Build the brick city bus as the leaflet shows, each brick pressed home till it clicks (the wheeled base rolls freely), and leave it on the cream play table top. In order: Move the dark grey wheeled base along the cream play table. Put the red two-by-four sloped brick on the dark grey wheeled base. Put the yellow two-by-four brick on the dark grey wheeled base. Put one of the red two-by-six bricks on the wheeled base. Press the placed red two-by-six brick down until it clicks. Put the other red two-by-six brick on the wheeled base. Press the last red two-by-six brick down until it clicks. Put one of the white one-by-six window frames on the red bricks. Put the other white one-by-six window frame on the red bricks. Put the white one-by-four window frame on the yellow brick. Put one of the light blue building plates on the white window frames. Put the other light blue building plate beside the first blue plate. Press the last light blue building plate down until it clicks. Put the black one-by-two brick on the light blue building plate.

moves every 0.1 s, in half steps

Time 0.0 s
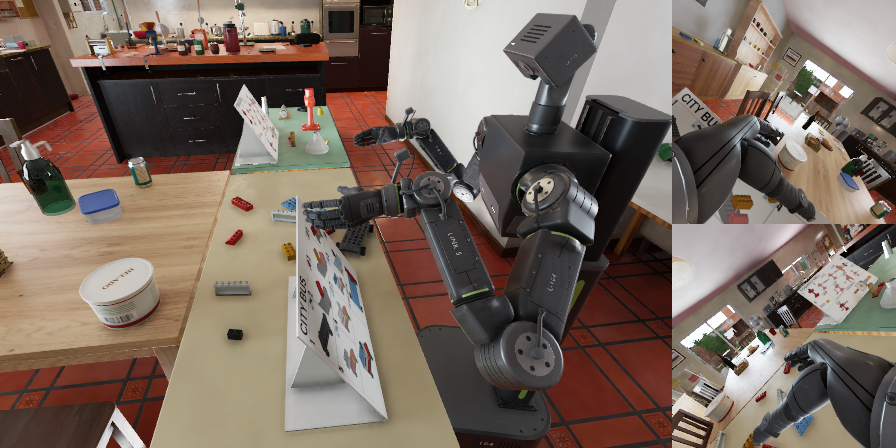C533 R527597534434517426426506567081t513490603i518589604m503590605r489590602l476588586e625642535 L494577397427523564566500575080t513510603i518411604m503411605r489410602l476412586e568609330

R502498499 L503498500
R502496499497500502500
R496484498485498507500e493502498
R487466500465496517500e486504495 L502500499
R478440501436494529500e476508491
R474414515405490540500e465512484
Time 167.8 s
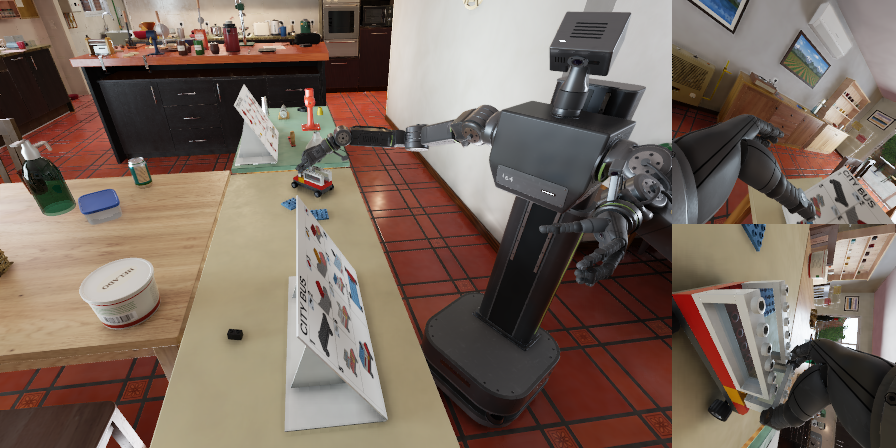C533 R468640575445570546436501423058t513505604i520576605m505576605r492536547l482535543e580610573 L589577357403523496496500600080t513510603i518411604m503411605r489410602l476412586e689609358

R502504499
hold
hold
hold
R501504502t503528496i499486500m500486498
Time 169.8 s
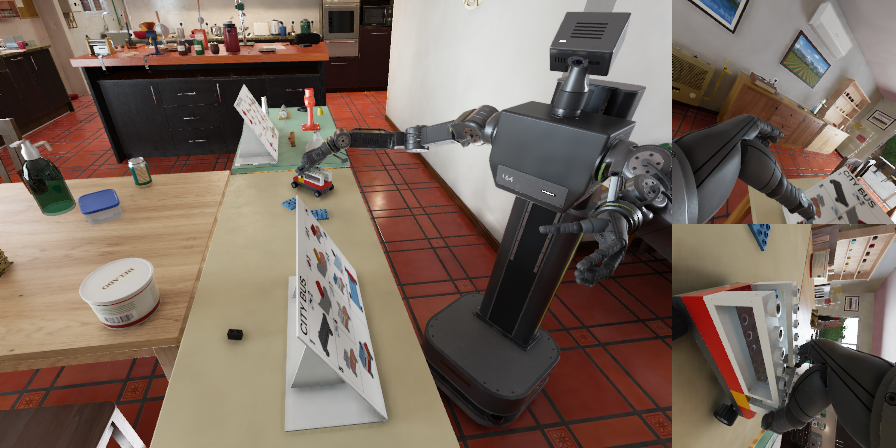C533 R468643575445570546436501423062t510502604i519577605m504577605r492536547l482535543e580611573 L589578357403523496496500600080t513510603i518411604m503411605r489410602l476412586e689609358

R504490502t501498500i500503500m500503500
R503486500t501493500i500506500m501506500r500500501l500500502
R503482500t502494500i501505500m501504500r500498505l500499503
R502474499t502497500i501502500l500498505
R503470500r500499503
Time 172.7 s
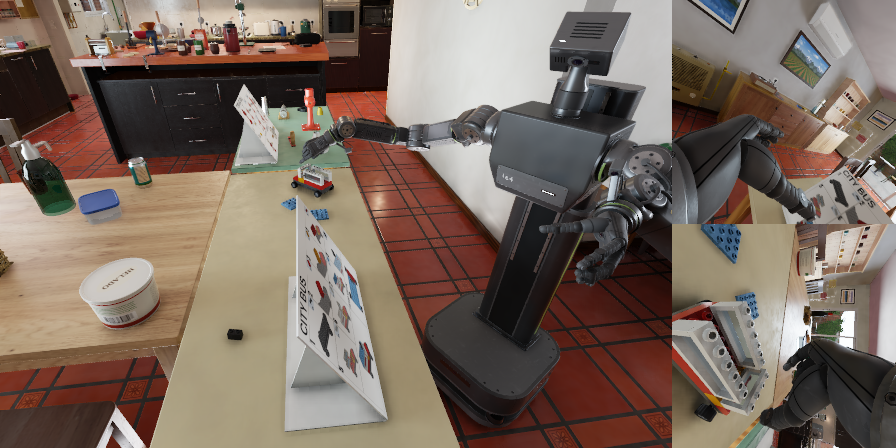C533 R472629571448572546431496428037t512505604i512574605m505536562r492534555l482533550e582610574 L589577357403523496496500600080t513510603i518411604m503411605r489410602l476412586e689609358

R508454468469532499500i500499500
R503462465467534500500
R499470463467534500500
R495480464467534500500
R492486463467534500500
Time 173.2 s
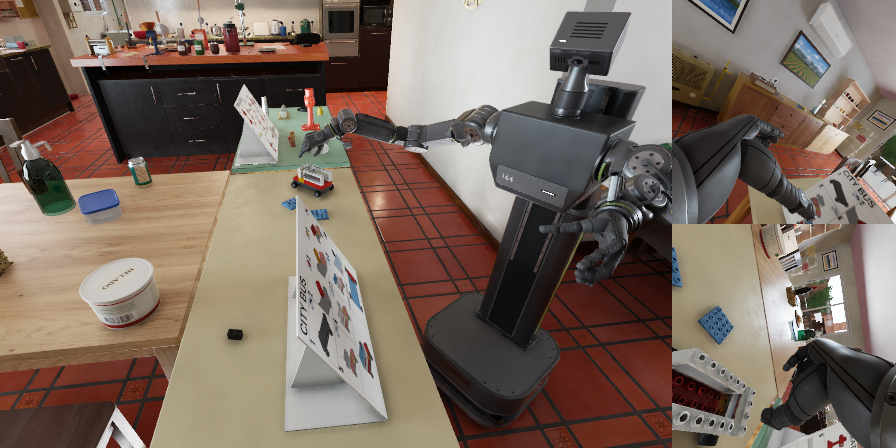C533 R473622564459582539416482448036t512506604i513573605m505536562r492534555l482533550e579610573 L589577357403523496496500600080t513510603i518411604m503411605r489410602l476412586e689609358

R490494464467534500500
R490498464467534500500
R490504467467534500500
R490506470467534500500
R488510471466534498500
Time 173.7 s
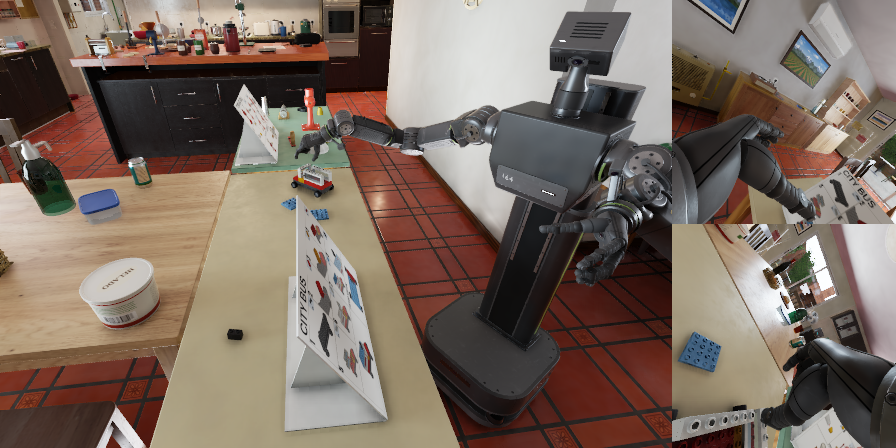C533 R471623556468591528406474476036t512506604i512573605m505536562r492534555l482533550e575611569 L589577357403523496496500600080t513510603i518411604m503411605r489410602l476412586e689609358

R489512473466534498500
R489514473467534500500
R489516476467534500500
R489518476467534500500
R490520477467534500500
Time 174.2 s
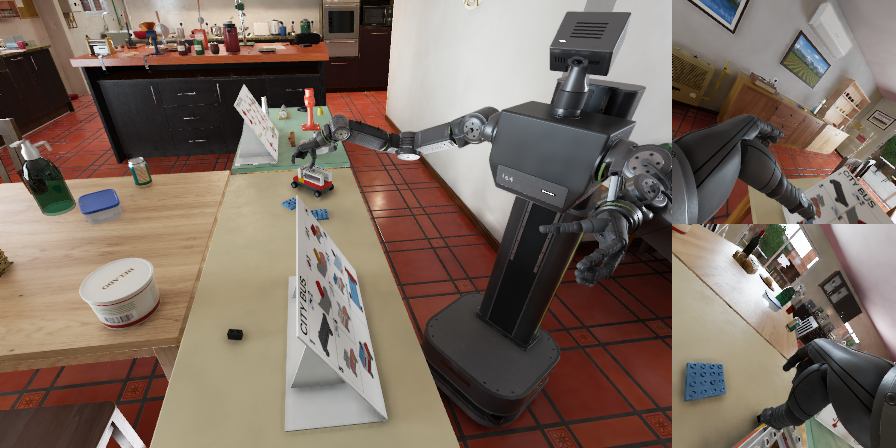C533 R468626550474596512404473506036t512506604i512573605m505536562r492534555l482533550e570614564 L589577357403523496496500600080t513510603i518411604m503411605r489410602l476412586e689609358

R490522477467534500500
R490524480469534499500e483516471
R490526480469534499500
R489526483467534500500
R489530483467534500500
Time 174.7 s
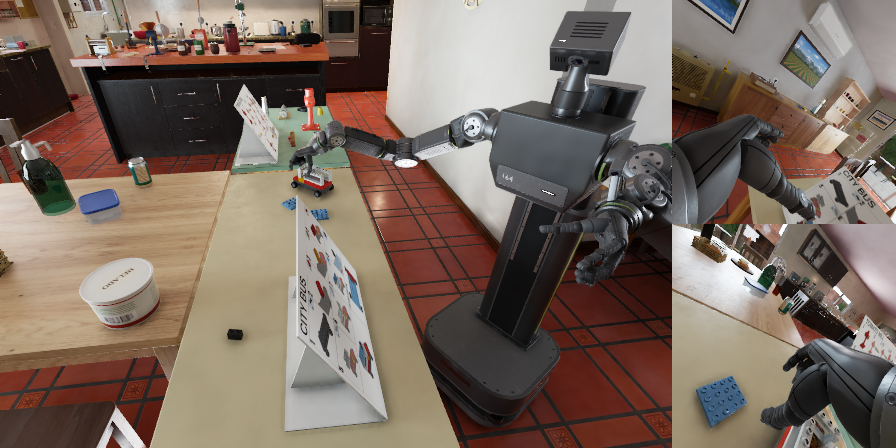C533 R465632546476597496409479536036t512506604i512573605m505536562r492534555l482533550e567619558 L589577357403523496496500600080t513510603i518411604m503411605r489410602l476412586e690609358

R489532483467534500500
R491536482467534500500
R491538484467534500500
R492542486470532500500
R493542488472530499500
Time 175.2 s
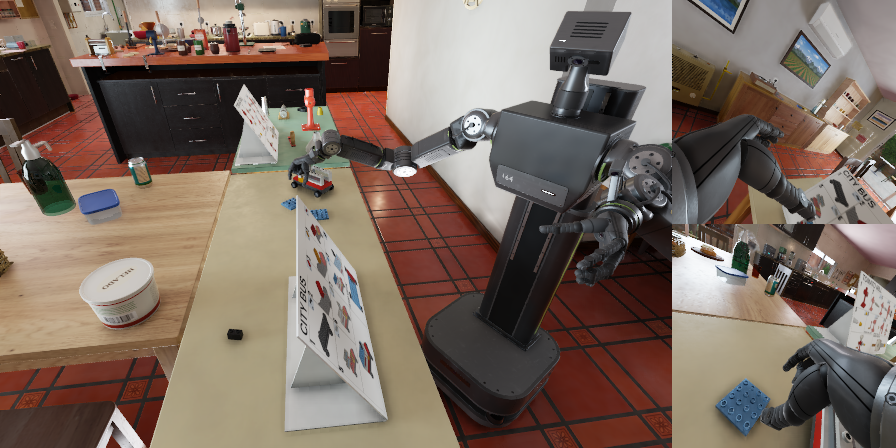C533 R463640542473594479421491560036t512506604i512573605m505536562r492534555l482533550e565624549 L589577357403523496496500600080t513510603i518411604m503411605r489410602l476412586e690609358

R494542489476526498500
R494538492482522499500
R495532494487516500500
R495526494
R496516495496504501500
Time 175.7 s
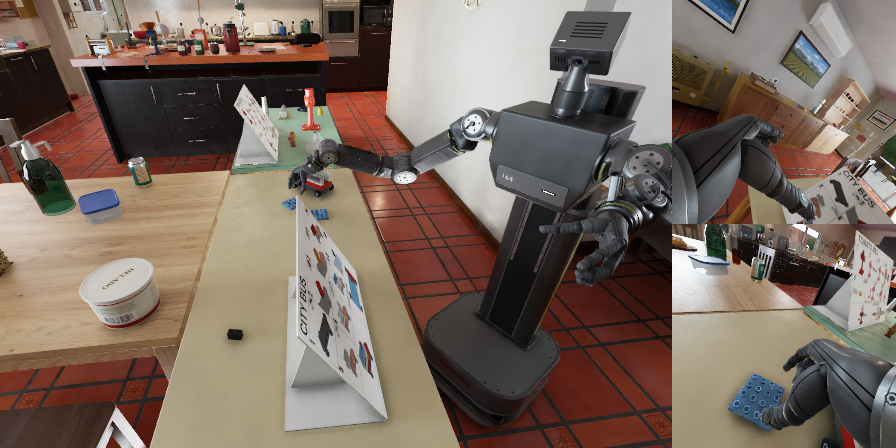C533 R461647540470591471430500572036t512506604i512573605m505536562r492534555l482533550e564627544 L589577357403523496496500600080t513510603i518411604m503411605r489410602l476412586e690609358

hold
hold
R503500500
hold
hold
R502502499
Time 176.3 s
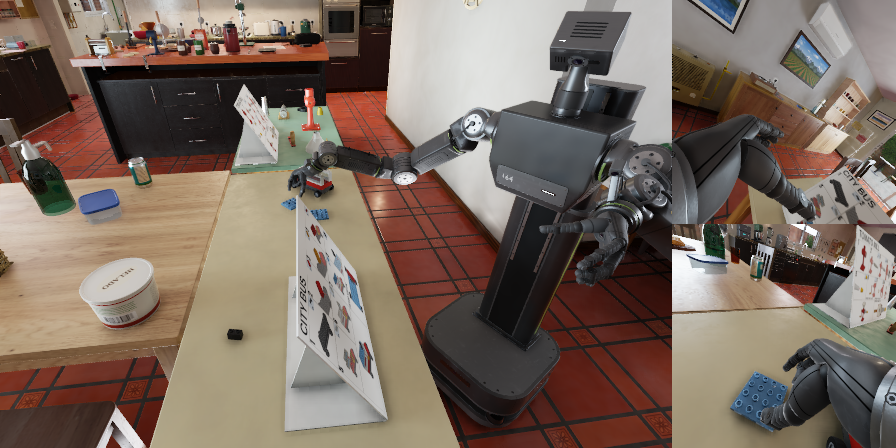C533 R461649539470591471431501572036t512506604i512573605m505536562r492534555l482533550e564628543 L589577357403523496496500600080t513510603i518411604m503411605r489410602l476412586e690609358

R500508497
R495518494
R493526490501500502500
R491532489
R493532490
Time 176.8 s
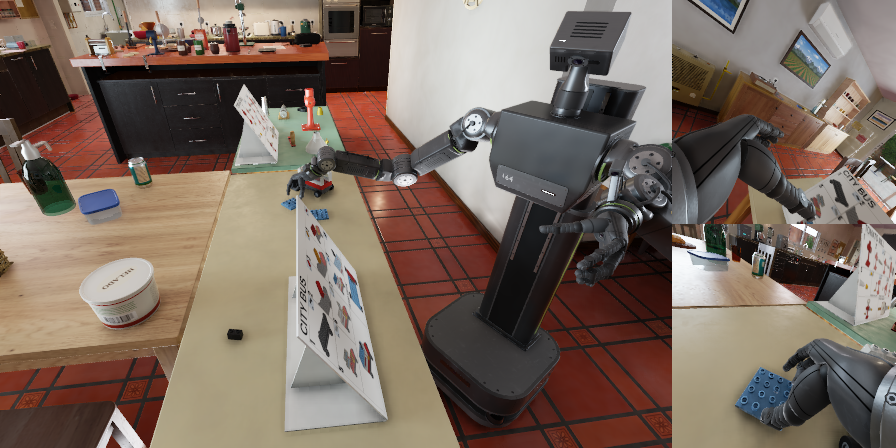C533 R459654538470591471431500572036t512506604i512573605m505536562r492534555l482533550e564628541 L589577357403523496496500600080t513510603i518411604m503411605r489410602l476412586e690609358

R492528493
R494522492
R495516494
R499510496
hold
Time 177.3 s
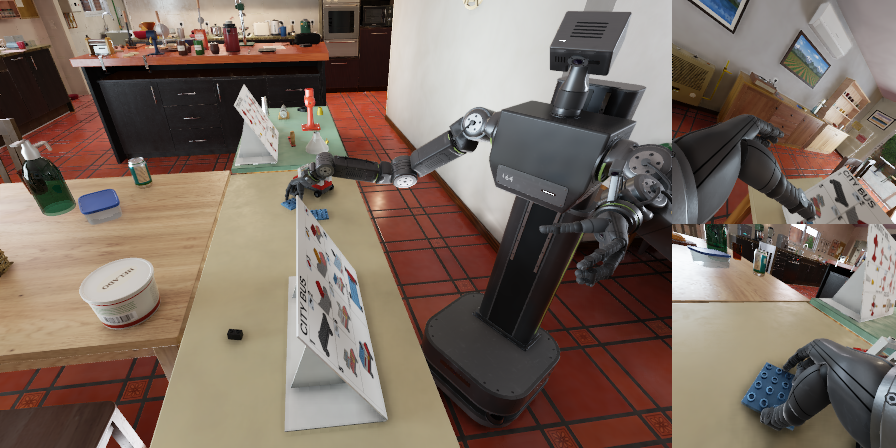C533 R458658536470591471431500572036t512506604i512573605m505536562r492534555l482533550e563629539 L590577357403523496496500600080t513510603i518411604m503411605r489410602l476412586e690609358

hold
R500502500t500502500i500497500
Rt500504500i500495500
hold
R500500500t500505500i500495500
Ri500495500
Ri500495500
Rt500505500i500495500
Ri500498500
Rt500501500
Rt500506500i501494500m500500499r500500499l500500499
Ri501493500m500500497r500500497l500500498
Rl501500498
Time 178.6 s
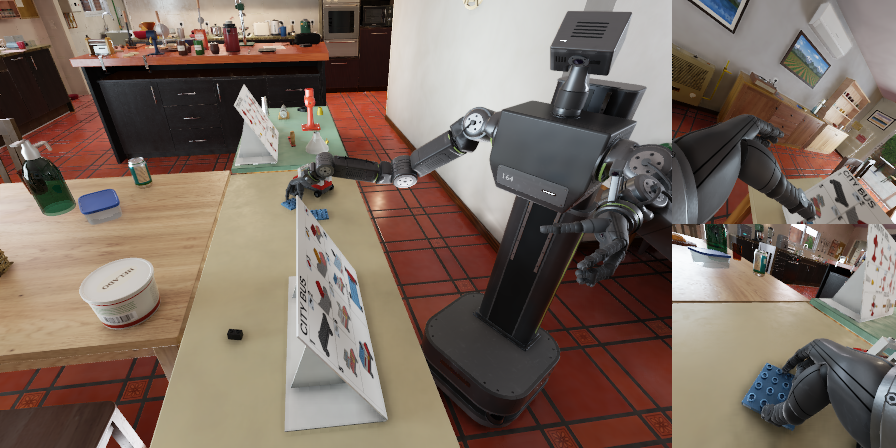C533 R458658536469591471431500572031t513509604i513569605m505536561r492534554l482533549e563629539 L590577357403523496496500600080t513510603i518411604m503411605r489410602l476412586e690609358

Rt500506500m500500497l501500498
Rm500500497r500500498l501500498
hold
hold
Rm500501498r500501498l500501499
R500504500
R500506500
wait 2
R502496499
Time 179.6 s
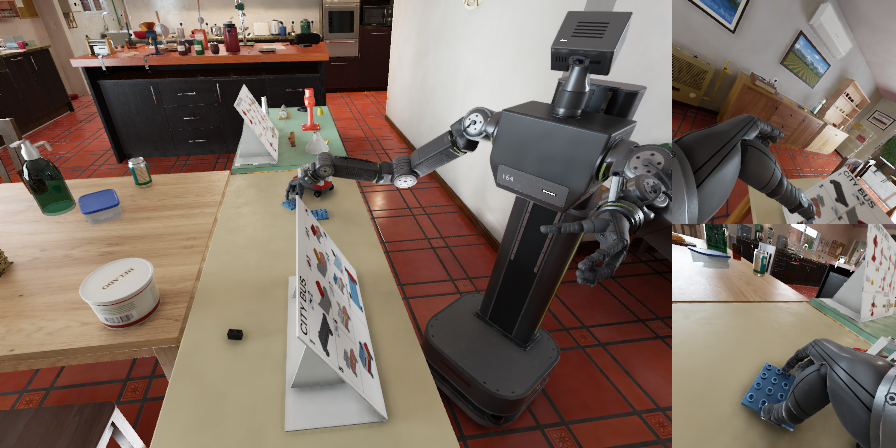C533 R458658536469591471431500572031t513509605i513569605m505537556r492535550l482534545e563629539 L590577357403523496496500600080t513510603i518411604m503411605r489410602l476412586e690609358

R502484499
R503458508500498500500
R509430518
R518408539500494500500e501474544
R528396559500492500500
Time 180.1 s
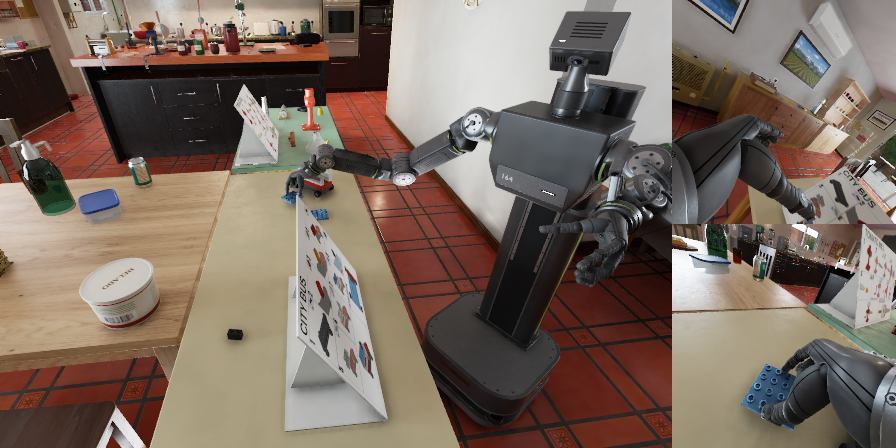C533 R459649539470591471430500571031t513509605i513569606m505537556r492535550l482534545e562627542 L589578357403523496496500600080t513510603i518411604m503411605r489410602l476412586e690609358

R534396577500490500500
R539402591500490500500e519458574
R544412600500490500500e529444591
R547424605500490500500e540434598
R546444603500490500500e542442584
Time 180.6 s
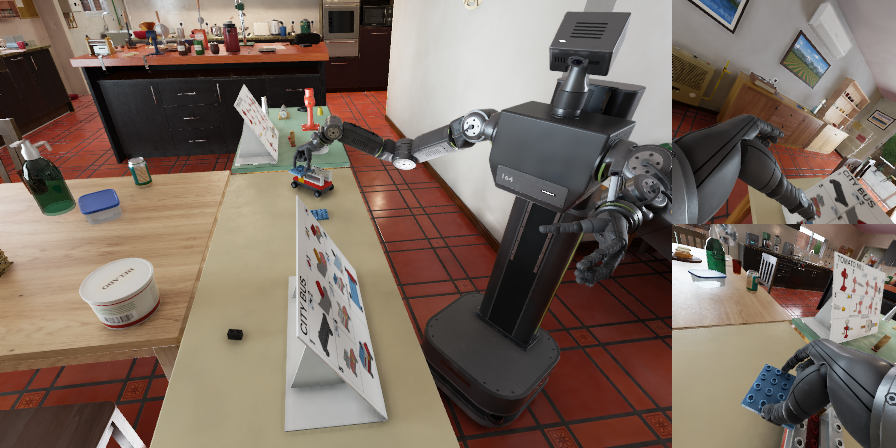C533 R466630558472591469425500567031t513509605i513569606m505537556r492535550l482534545e568618559 L589577357403523496496500600080t513510603i518411604m503411605r489410602l476412586e690609358

R542468594e537468555
R531502570500496500500e526492528
R518528544
R511536521502498499500
R507532510
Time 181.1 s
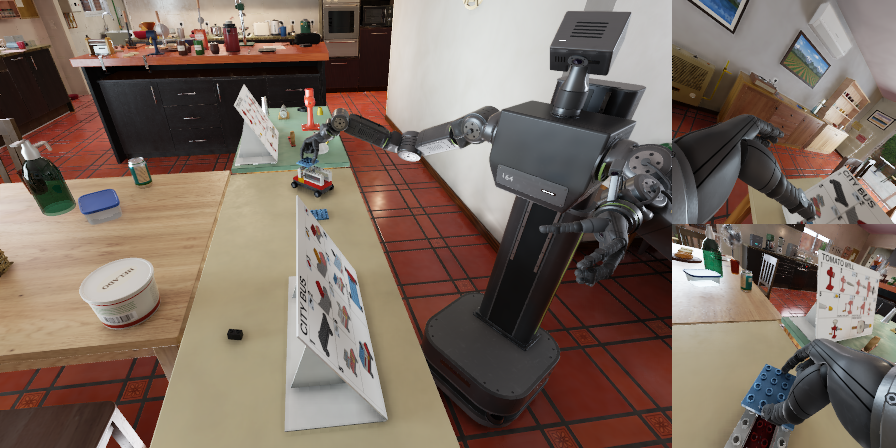C533 R472630571473591467423500564031t513509605i513569606m505537556r492535550l482534545e574615566 L589577357403523496496500600080t513510603i518411604m503411605r489410602l476412586e690609358

R504518502
hold
hold
hold
hold
R503498500498500501500
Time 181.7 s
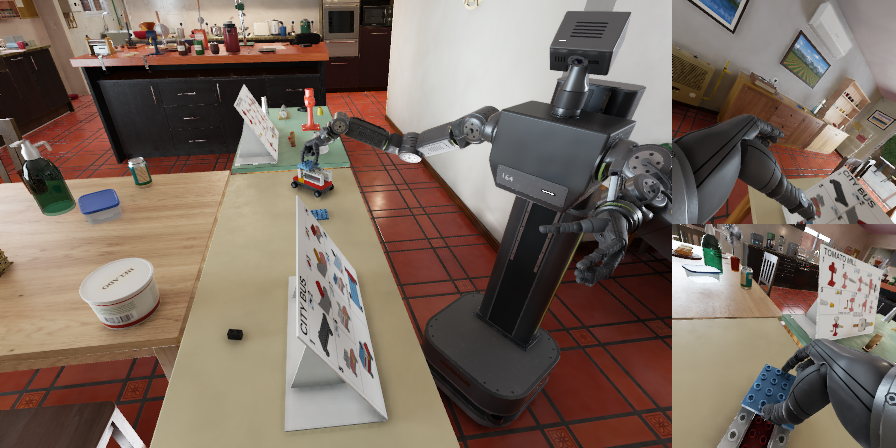C533 R472632572474591468423500563031t513509605i513569606m505537556r492535550l482534545e574616566 L589577357403523496496500600080t513510603i518411604m503411605r489410602l476412586e690609358

R503500500497500502500
R504502502495502504500
R504502502495502506500
R504500502495502506500
R504500502
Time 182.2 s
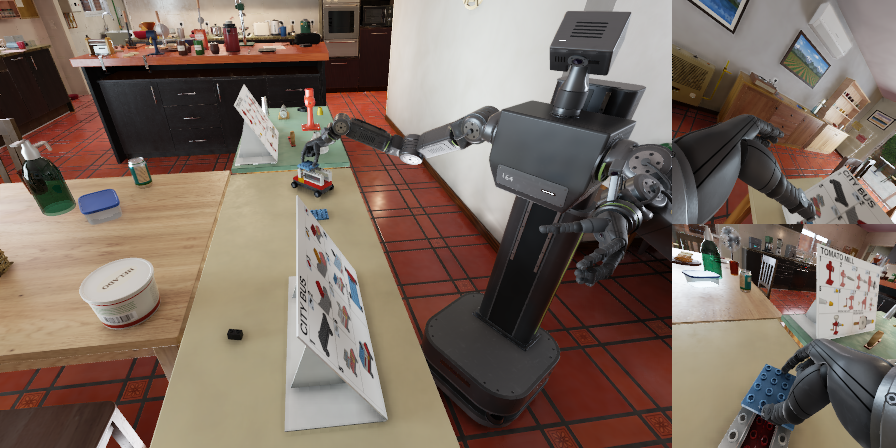C533 R472633572470589465423500564031t513509605i513569606m505537556r492535550l482534545e575618565 L589577357403523496496500600080t513510603i518411604m503411605r489410602l476412586e690609358

R503502500
R503504500498500501500
R503504500
R503504500
R503504500
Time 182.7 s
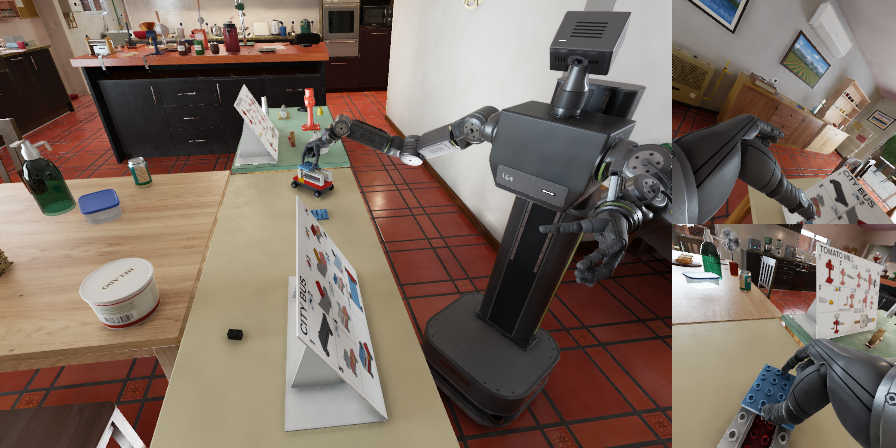C533 R472634572470588464423500564031t513509605i513569606m505537556r492535550l482534545e576618565 L589577357403523496496500600080t513510603i518411604m503411605r489410602l476412586e690609358

R502504499
hold
hold
hold
R503502500
Rt500509499i500491499m500500499r499501499l500500499
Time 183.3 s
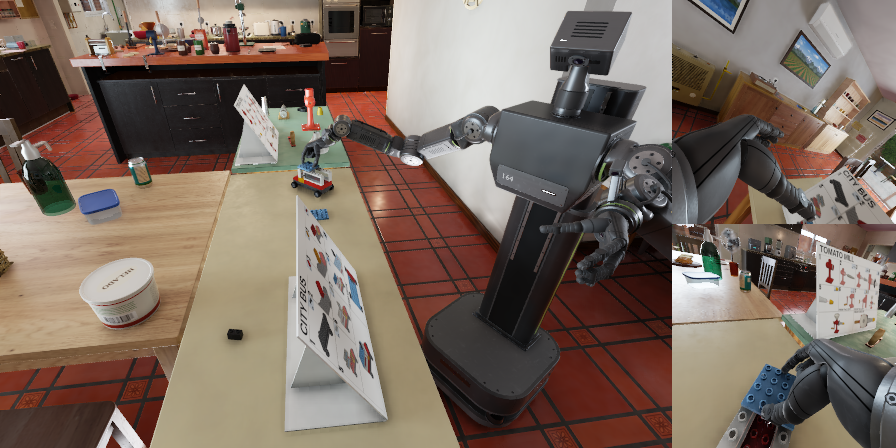C533 R472634572470588464423500564031t513509605i513569606m505537556r492535550l482534545e576619565 L590577357403523496496500600080t513510603i518411604m503411605r489410602l476412586e690609358

R504502502t500510499i500490499
Rm500500498r500501498l500500498
Rr500501498
R502502499
R500502497
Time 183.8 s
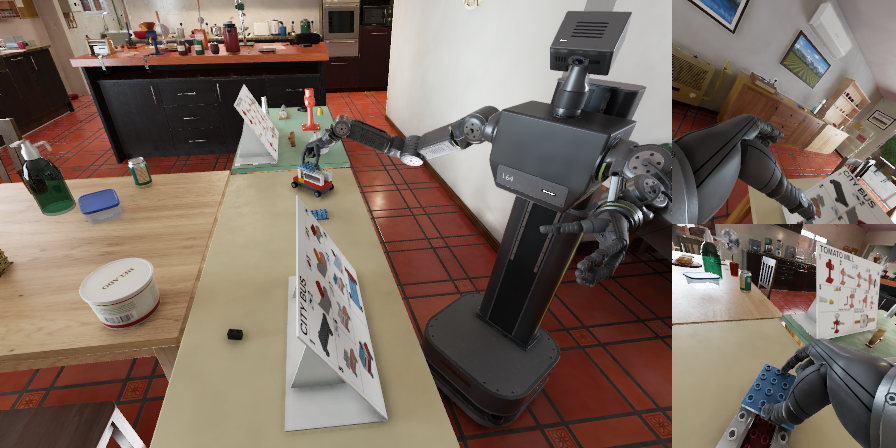C533 R473634572470588464423500564031t513509605i513569606m505538554r492536547l482534543e576619565 L590577357403523496496500600080t513510603i518411604m503411605r489410602l476412586e690609358

hold
hold
hold
R501504502
hold
hold
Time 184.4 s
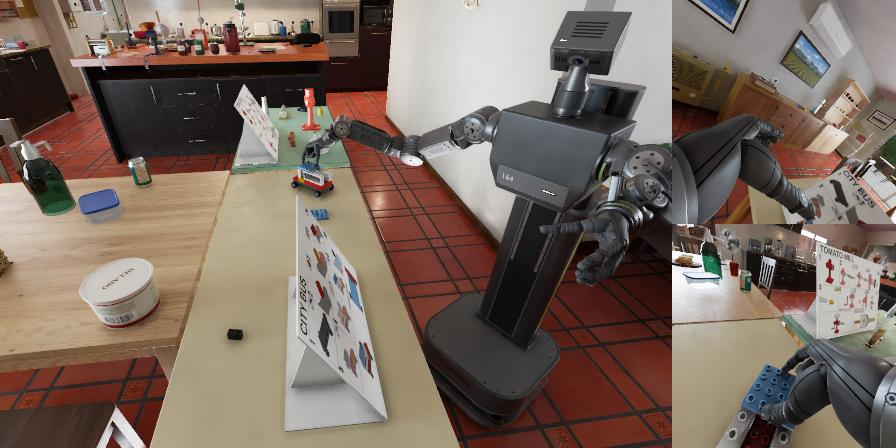C533 R472634572470588464423500564031t513509605i513569606m505537554r492536547l482534543e576619565 L590577357403523496496500600080t513510603i518411604m503411605r489410602l476412586e690609358

hold
R503508500t500517498i501483498l500501500
R503512500t501526494i502474494
R503516500t502529494i503472493
R500520500503500500500
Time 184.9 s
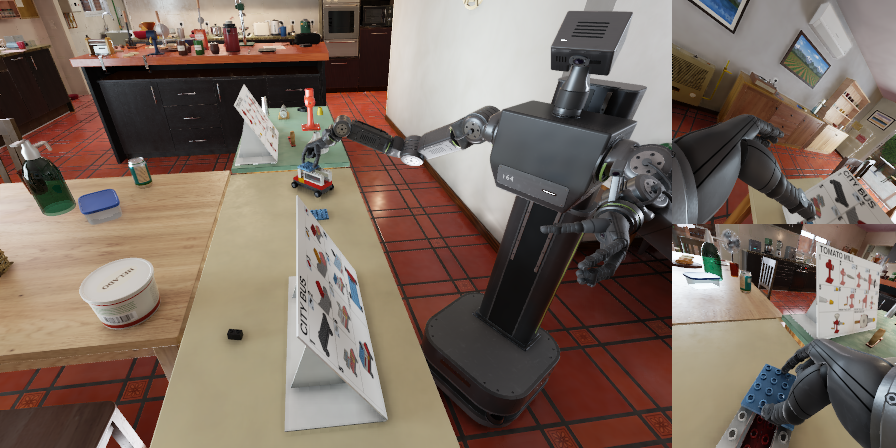C533 R473634572469588464423499564031t514510605i513569606m505537554r492536547l482535543e576619565 L590577357403523496496500600080t513510603i518411604m503411605r489410602l476412586e690609358

R500524500i502472493m500500499
R499528498
R499532498
R498532501500502500500
R498530501
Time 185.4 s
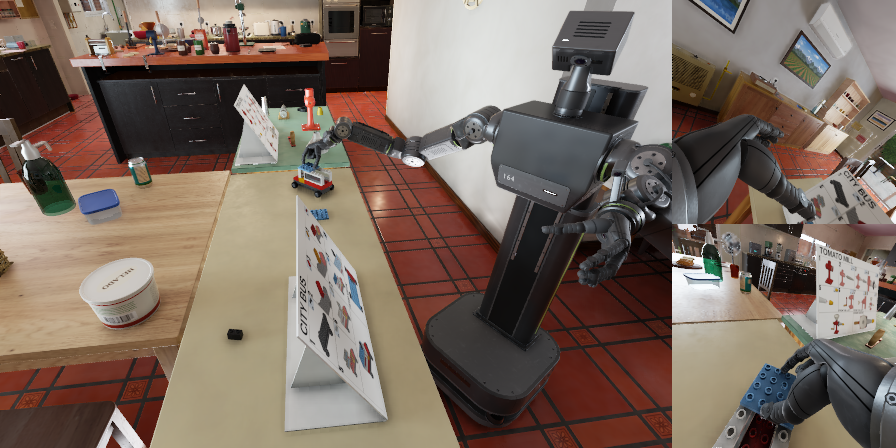C533 R473635572468588465423497564031t515509605i514568606m505537553r492536547l482535543e576620564 L590577356403523496496500600080t513510603i518411604m503411605r489410602l476412586e690609358

hold
R497530500
hold
hold
hold
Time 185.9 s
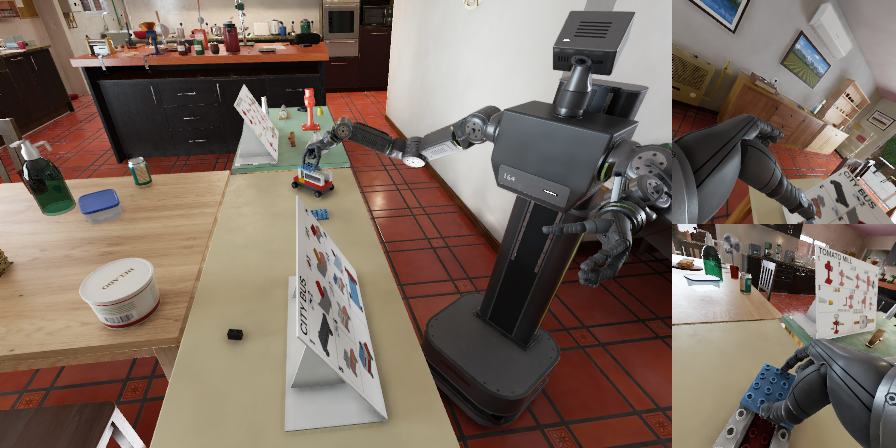C533 R473636572467588465423497564031t515510605i514568606m505537553r492536547l482535543e576620564 L591577356403523496496500600080t513510603i518411604m503411605r489410602l476412586e689609358

hold
hold
R496524501t499525495i501476495m500500501
R496518501t498513499i499488499m500499505r500499503l501499503
R497512500t497500500i498501500m500499508r500497505l501497504
R497506500t497495500i498505500m500501506r500499504l500499504
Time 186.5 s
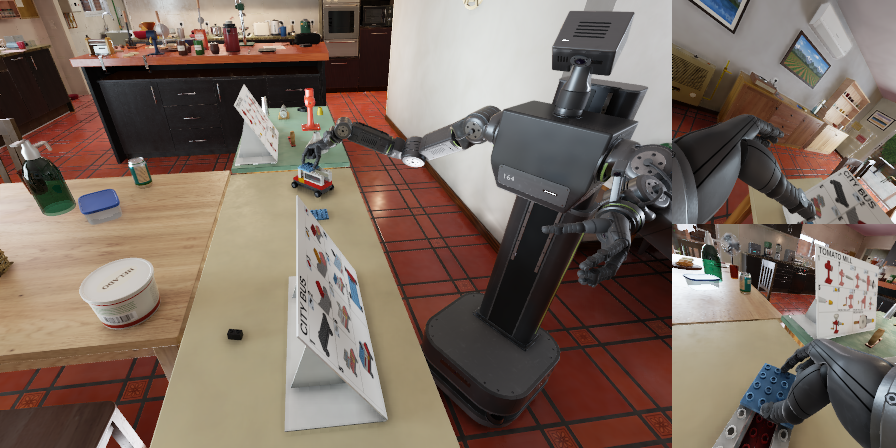C533 R473636572468588465423498564030t515510605i514569606m505536557r492535550l482534545e576620564 L590577356403523496496500600080t513510603i518411604m503411605r489410602l476412586e689609358

R497502500t497494500i498505500m500500505l500499502
R500498500t497493500i498506500m500500503r500500502l500500502
R500490500i499505499
R500476500t497497499i500501499r500500502
R501452502i501499500r500500502l500500502
